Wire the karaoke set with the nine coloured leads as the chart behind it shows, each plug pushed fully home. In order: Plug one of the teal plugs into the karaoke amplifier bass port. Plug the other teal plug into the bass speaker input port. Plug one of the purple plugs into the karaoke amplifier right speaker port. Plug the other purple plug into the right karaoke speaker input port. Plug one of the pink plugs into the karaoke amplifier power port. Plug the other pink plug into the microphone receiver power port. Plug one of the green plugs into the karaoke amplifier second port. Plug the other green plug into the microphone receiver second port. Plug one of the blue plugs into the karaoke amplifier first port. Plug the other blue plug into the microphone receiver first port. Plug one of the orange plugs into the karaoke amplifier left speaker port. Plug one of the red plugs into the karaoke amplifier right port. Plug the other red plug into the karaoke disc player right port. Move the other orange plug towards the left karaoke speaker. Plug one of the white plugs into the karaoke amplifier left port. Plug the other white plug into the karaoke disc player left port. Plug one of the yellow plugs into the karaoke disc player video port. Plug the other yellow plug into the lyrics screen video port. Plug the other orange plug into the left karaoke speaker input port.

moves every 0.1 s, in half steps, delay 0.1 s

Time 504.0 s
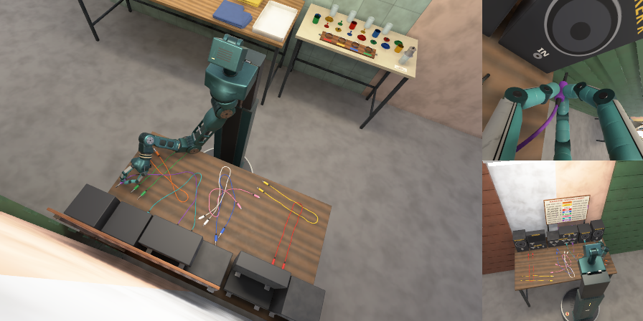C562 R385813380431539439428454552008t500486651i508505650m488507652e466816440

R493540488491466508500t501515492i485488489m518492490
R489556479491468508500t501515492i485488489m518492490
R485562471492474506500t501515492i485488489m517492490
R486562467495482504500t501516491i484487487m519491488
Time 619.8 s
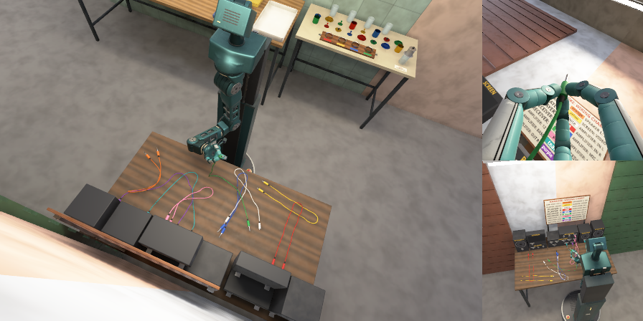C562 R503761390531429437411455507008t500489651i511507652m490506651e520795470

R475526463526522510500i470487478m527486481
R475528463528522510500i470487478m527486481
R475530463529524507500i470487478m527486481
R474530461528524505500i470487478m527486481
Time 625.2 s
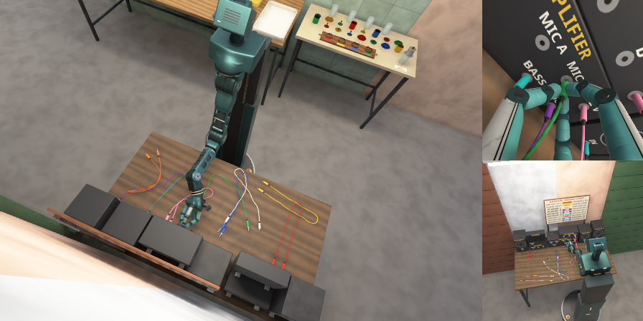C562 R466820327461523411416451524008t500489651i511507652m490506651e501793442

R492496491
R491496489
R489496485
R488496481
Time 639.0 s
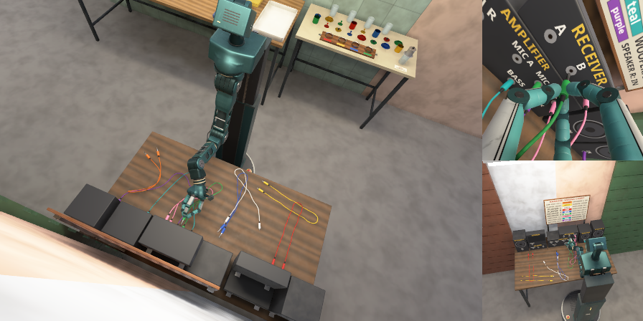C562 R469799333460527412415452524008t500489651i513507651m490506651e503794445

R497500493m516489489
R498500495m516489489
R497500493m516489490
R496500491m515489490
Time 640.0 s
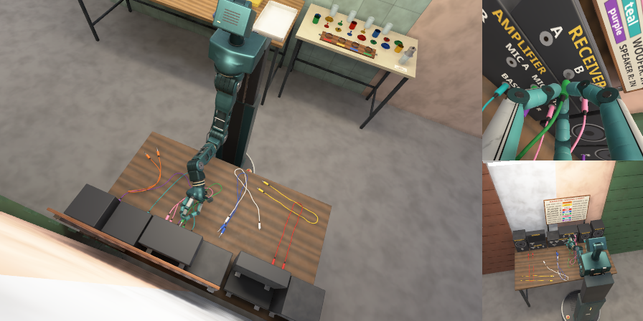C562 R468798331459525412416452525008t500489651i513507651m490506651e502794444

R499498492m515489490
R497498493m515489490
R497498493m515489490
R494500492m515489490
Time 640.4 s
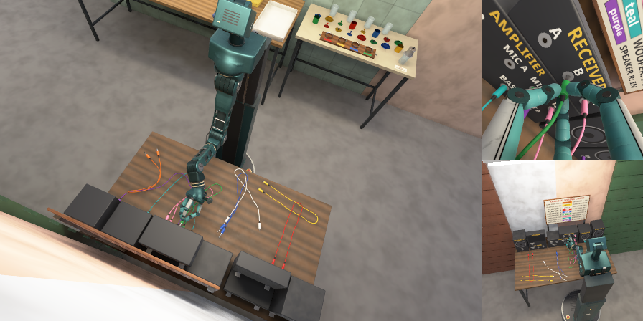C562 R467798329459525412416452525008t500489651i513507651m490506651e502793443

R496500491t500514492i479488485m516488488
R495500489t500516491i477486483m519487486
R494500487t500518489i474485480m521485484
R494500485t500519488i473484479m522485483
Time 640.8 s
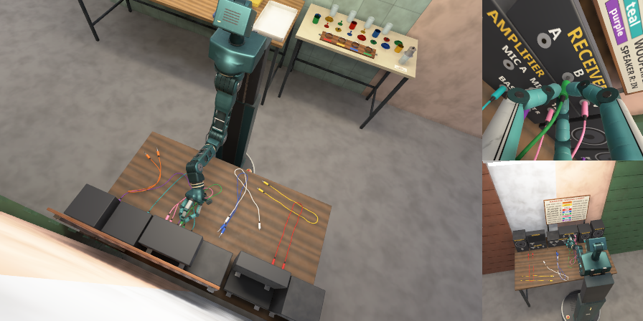C562 R467798328459525412416452525008t500489651i512507651m490506651e501793441

R493500484m522485483
Rm522485483
R497498493m522485483
Rm522485483
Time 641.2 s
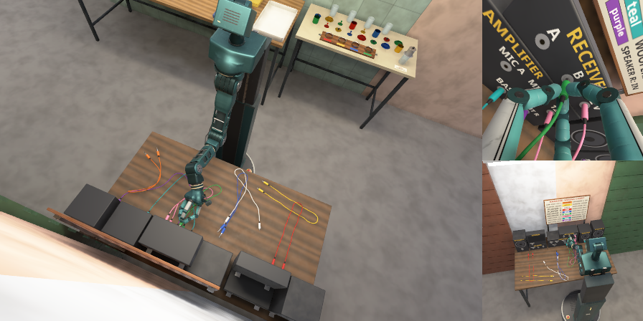C562 R466798327459525412416452525008t500489651i512507651m490506651e501792440

Rm522485483
Rm522485484
Rm522485484
R497496493m522485484
R495496489m522485484
R494496485m522485484
R493496484m522485483
R491496480m522485483
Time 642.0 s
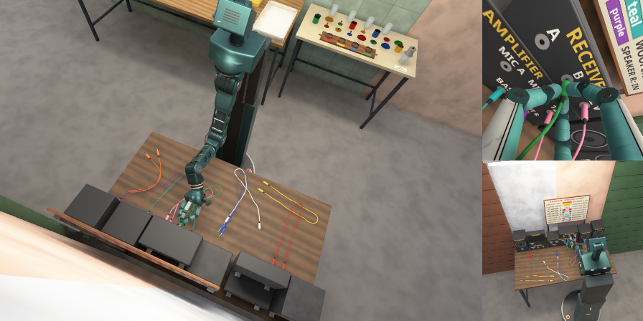C562 R466798327459526412416452525008t500489651i512507651m490506651e501792440

R490498476m522484483
R491498474i475486482m525486481
R490496472
R491496474
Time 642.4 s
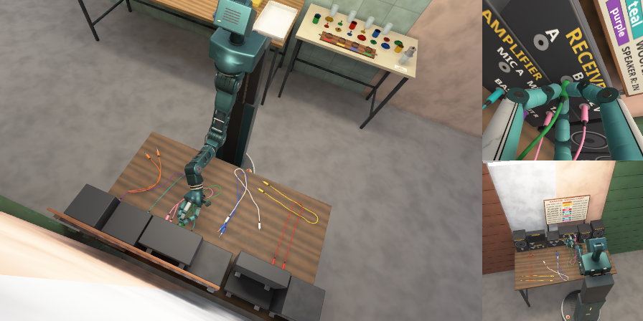C562 R466798325459526412416452525008t500489650i512507650m490506651e500792438

hold
R494494485
hold
hold
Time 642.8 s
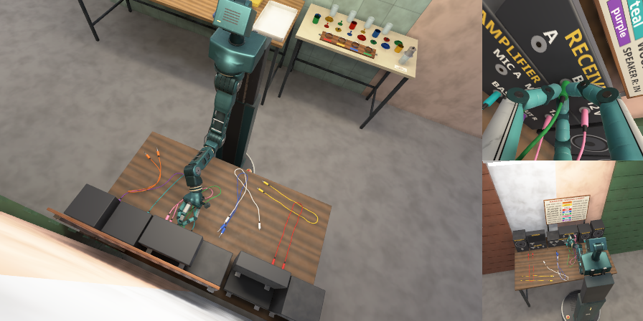C562 R465798324459526412416452525008t500489650i512507650m490506651e499791437

R498494495t500510495i487492493m514492492
R501494502t500499500i499500500m501500500
R501494502i501500500m499500500
R501494502t500499499i501501499m499500499
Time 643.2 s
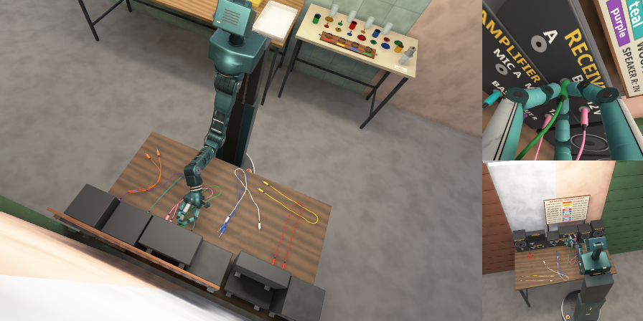C562 R465798324459526412416452525011t500487651i513508651m489506652e500792438

R503486507t500499499i501501499m499500499
R507476516t500499499i502501500m499501499
R513464529t500499499
R521460539t500500499i499500501m501499499
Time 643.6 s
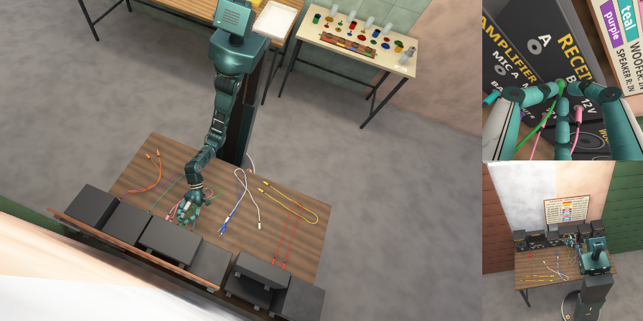C562 R466794326459525412416452525015t500485650i514508650m486508651e500792439

R542470545504500498500t500498501i500500501m498501501
R563488544507502497500t500497502i501501501m497502501
R578512534511504495500t500497502i502501501
R581536519515506494500t500498501i502501501m498501501
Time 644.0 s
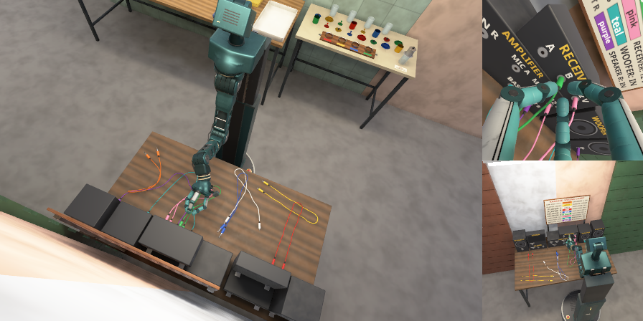C562 R477790336459529414415452525019t500482652i515509652m485509652e504794445

R578550509515506494500
R576558504513504494500t500499500
R572564501512504493500
R570566500512504493500
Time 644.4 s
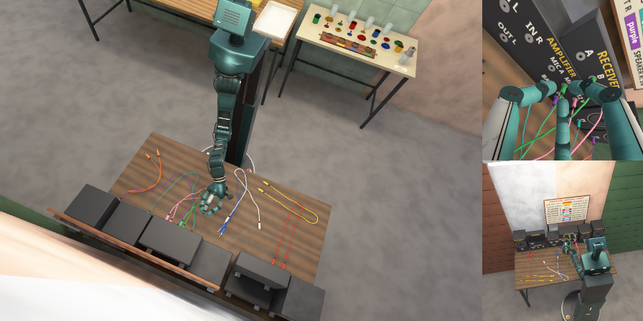C562 R494801338457540419414454523022t500481652i516509652m483510652e509795450

R565568500512502493500
R563572499512502493500
R560574498512504493500
R557572497510504493500
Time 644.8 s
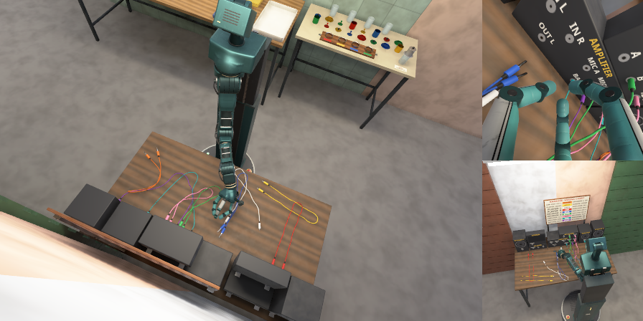C562 R508817338457549424413456522022t500481652i516509652m483510652e511795450

R547568497509502496500
R537560499507500497500
R524546500505500496500
R513534501
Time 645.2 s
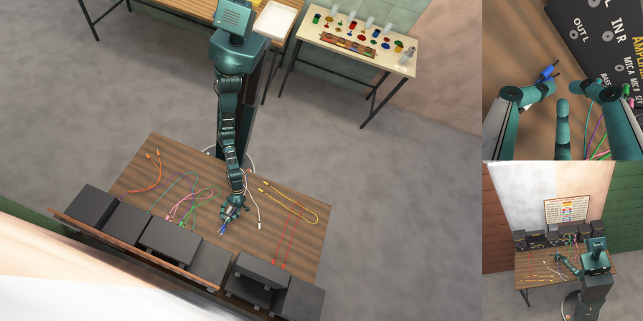C562 R517831338457555428412458521022t500481652i516509652m483510652e513795448

R506518499
hold
hold
hold
R494502481507500497500t500502500i499500500m501499500
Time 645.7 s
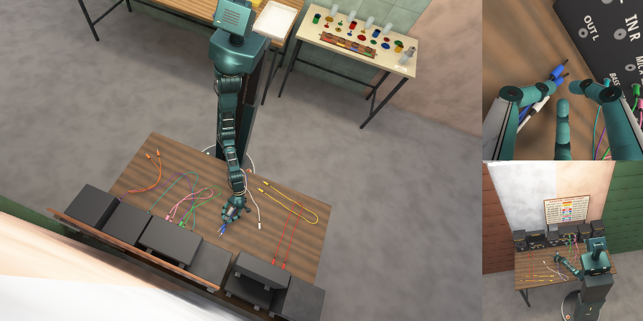C562 R519834338457555429412458521022t500481652i516509652m483510652e514795447

R488504464512500493500t500503499i496497498m505497498
R485502456514500492500t500501500i498499500m502499500
R486504458516498491500i499499499m501499499
R487502460516498491500t500503499i496498498m504498498
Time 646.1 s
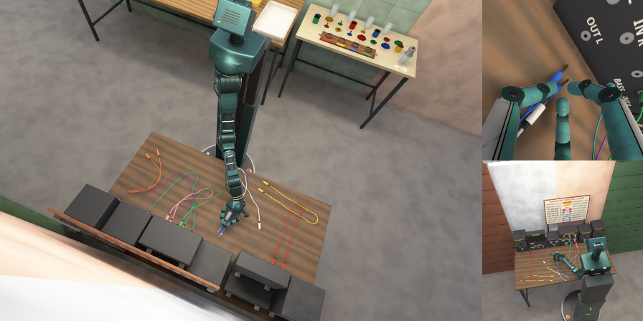C562 R517835332459562433410460518016t500483652i514508651m486508652e514793439

R488504462512500493500t500499500i501500500m499500500
R491512474507500495500t500502499i497498499m503498499
R494518487t500503499i496498499m504498499
R498516495m505497498
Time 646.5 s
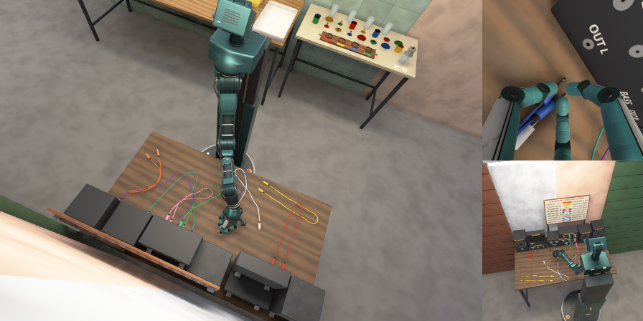C562 R514837324463570438408464514014t500483651i513507651m487507651e514789428

R499510498i497498499
Rt500497502i503502502m497502502
R501502502t500500501i500500501m499500501
Rm499501501
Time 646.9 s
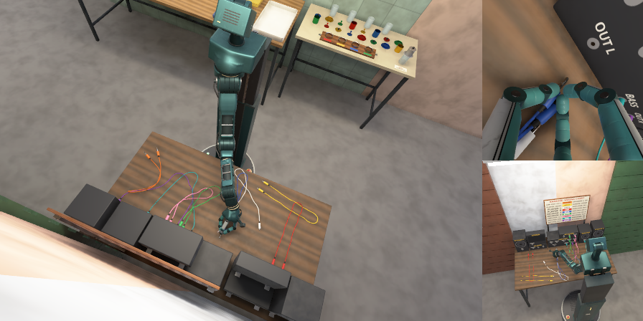C562 R514839323464570438408464514008t500485651i510506651m491505650e513788427

R500504500t500502499m501500500
Rt500502499i498499499m501499500
Rt500503499i497499499m502499500
hold
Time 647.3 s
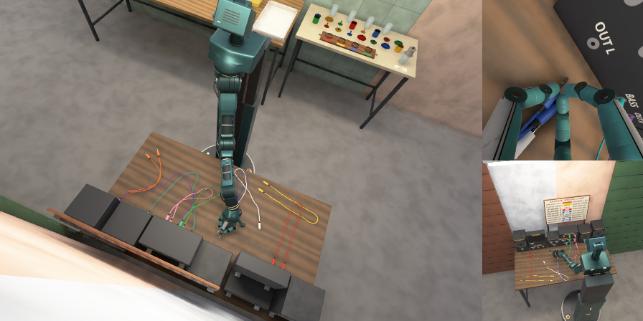C562 R514839323464570438408464514005t500486651i509505651m492504650e513788427

R510502498t500503499i497498499m502499499
R519502494
R525504491502500499500
R525504491m502499500
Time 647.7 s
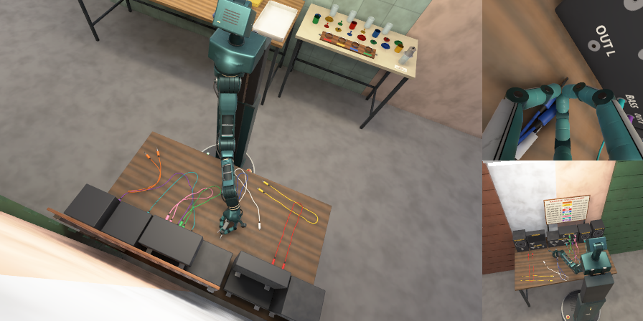C562 R516839323463569438408464514001t500489650i507504650m494504649e514788427

R525504493t500501500
R524506494i497498498
R524506494
R521504493
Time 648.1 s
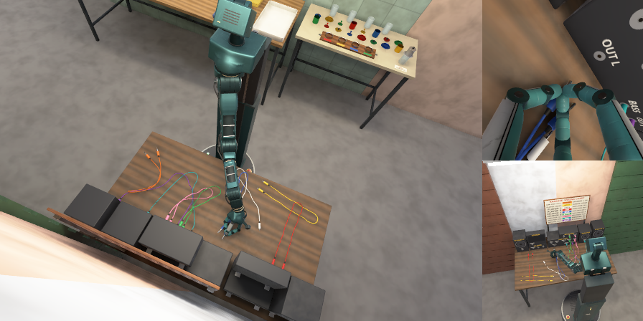C562 R521839321464570438408464514000t500489651i508504651m495503649e516787424

R514502496t500500501i499499499m499501500
Rt500497501i503502501m495503502
Rt500495502i506503502m492504503
R500502500m492505503
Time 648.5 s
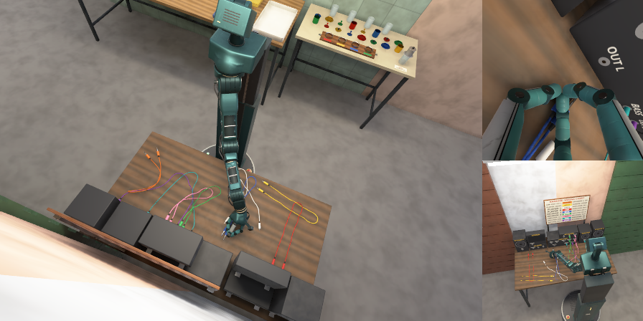C562 R524839320464570439408464514004t500488652i509505651m493504650e517786423

Rm492505503
R500502500t500498500i503502500m490506503
R498492501t500496500i504502500m487507503
R501484506t500496500m487508503
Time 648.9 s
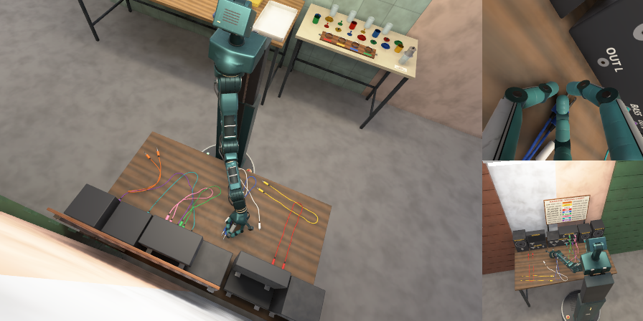C562 R524838320464570438408464514014t500484653i514508652m488507651e517786423

R508482527496500502500m490506503
R518484551493500503500m498501501
R522488565492500506500m503498499
R520488561492500506500m505497499
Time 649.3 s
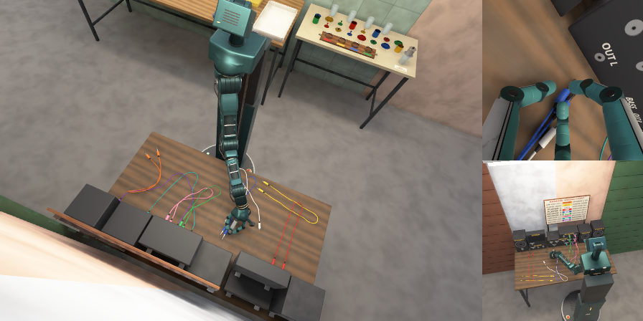C562 R526836325463568437408464514027t500480653i517510652m477513654e518789429

R512494538
hold
hold
hold
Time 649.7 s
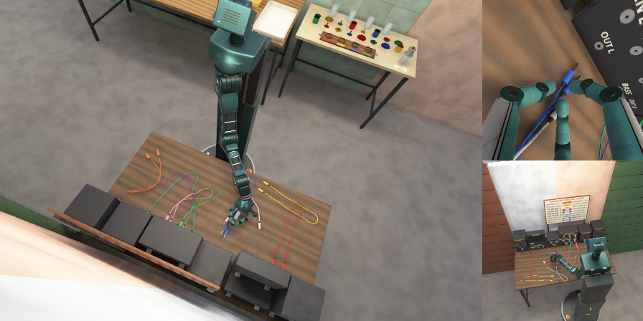C562 R529834334462565434409462516023t500480653i517510652m482510653e517792438

R502500504493500503500
R506500508486500508500
R507500510486500508500
R506500508490500507500
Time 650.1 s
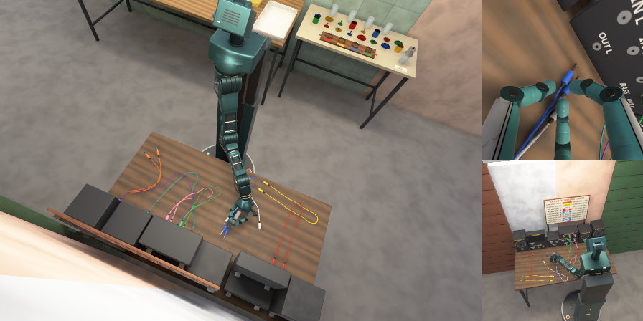C562 R529834335460561432410460518023t500480653i517510652m482510653e517793440

hold
hold
hold
R484502483505496496500t500503499i498499500m503498499
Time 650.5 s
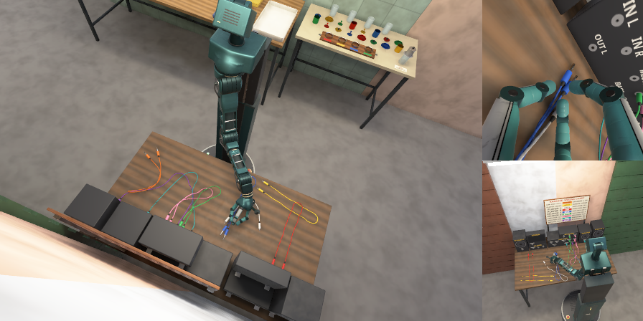C562 R530834336458556429411458519023t500480653i517510652m482510653e517793443

R470504465510492493500i497499499m504498498
R466504456514488492500t500506497i494496497m508496496
R466506458515488494500t500499500i499500500m501500500
R465506459515488494500t500502499i497498499m502499499
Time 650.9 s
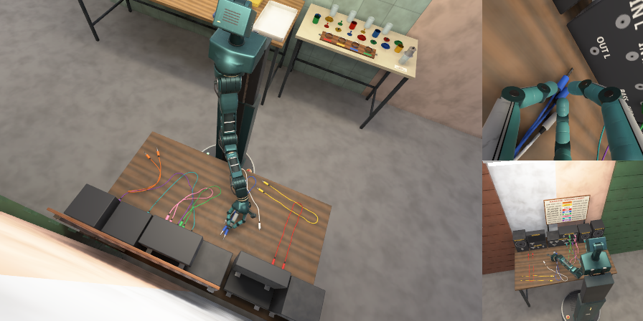C562 R525835330464562431409461512016t500484651i514508651m486508651e516792437

R468506462512490493500t500502500i496498499m503498499
R478510475507494495500t500504499i496498498
R490518487t500498502i502501502m498501502
R498516495t500499501i501501501m499501501
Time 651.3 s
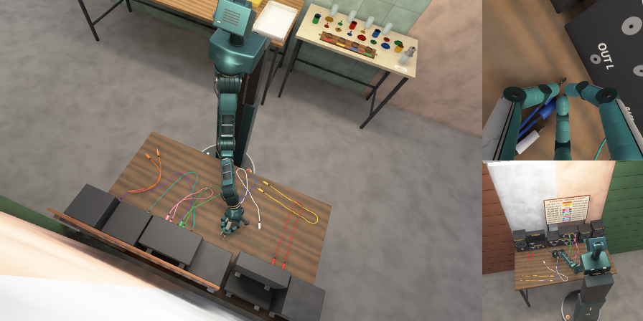C562 R519837322472569434407464502008t500486651i510506650m490506650e513788427

R499510498t500502499i496498499m503498499
R501508502t500499500i502501501m497502502
Rm494503503
Rm492505505
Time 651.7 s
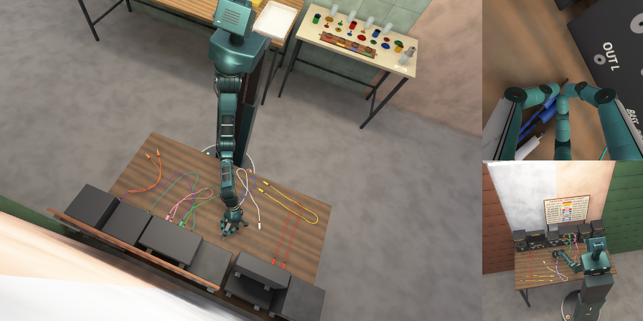C562 R518839321472569434407464502006t500486651i510505651m492505649e513788426

Rt500501501i499499501m496502504
Rt500504501i497498501m500500503
Ri496498500m501499501
Rt500501499i498499499m499500500
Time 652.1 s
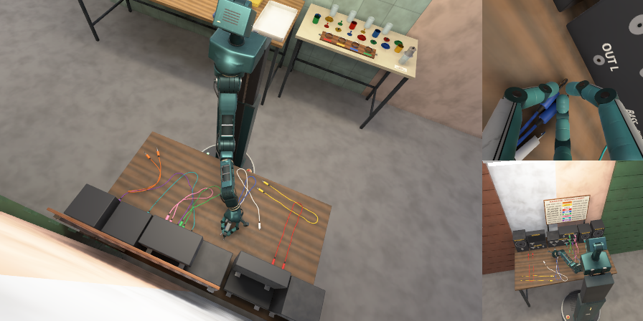C562 R519839321472569433407464502009t500486653i512507653m491505652e513788425

Rt500504498i494497497m504498498
Rt500506497i492496496m506496497
hold
R508504499
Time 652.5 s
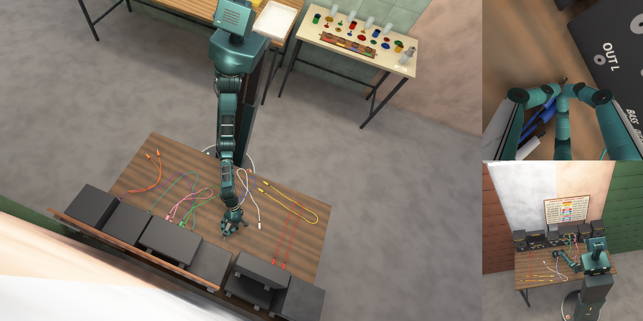C562 R518839321472569434407464502003t500488652i507504651m493504651e513788426

R519506494
R525506493
R525506493
R523508492
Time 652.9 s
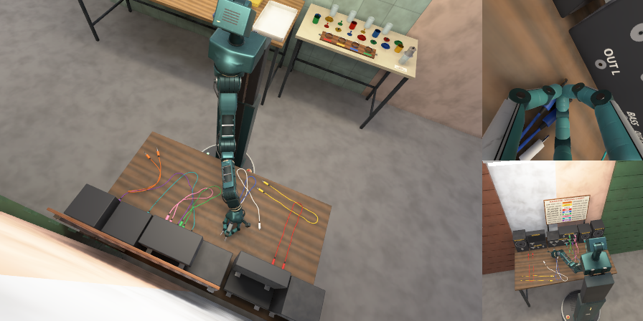C562 R522838320472569433407464503000t500490651i507504651m494503651e515787424

R523508492
R524508494
R522506495
R514504496t500501500i498499499m502499499
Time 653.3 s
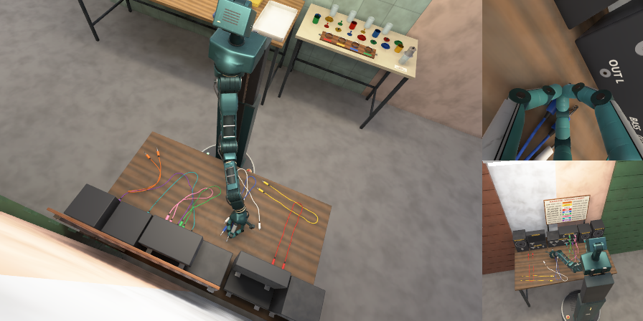C562 R526839318472569434407464502000t500490651i507504651m494503651e517786422

Rt500497500i503502500m496502500
Rt500494501i507504501m493504501
R500502500m492504501
Rm492505502
